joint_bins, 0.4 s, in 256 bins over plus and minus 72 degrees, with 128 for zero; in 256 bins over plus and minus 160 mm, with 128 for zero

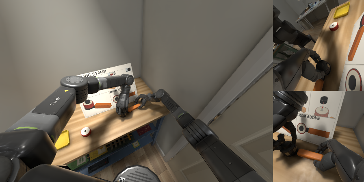R joints 52 -4 -52 33 85 -50 -21, 535 110 19, -37 42 -83, 76 65 0, 23, tips 15 28 124, 24 66 125, 6 66 125, -10 43 56, -22 42 51. L joints 75 23 -101 56 107 -100 -150, 448 209 53, 0 0 -100, 100 -4 0, 37, tips 15 -21 125, 24 -72 125, 6 -73 125, -10 -40 66, -22 -39 59. Torso joints 386. Base. Camera 73 19 660, 68 15 -71, 22 -98 0

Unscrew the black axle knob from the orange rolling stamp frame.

128 128 128 128 128 128 128 20 127 127 128 128 129 128 128 128 128 128 128 128 128 128 128 128 128 128 128 128 128 128 66 128 122 128 128 132 128 128 132 128 128 128 128 128 128 128 128 128 128 128
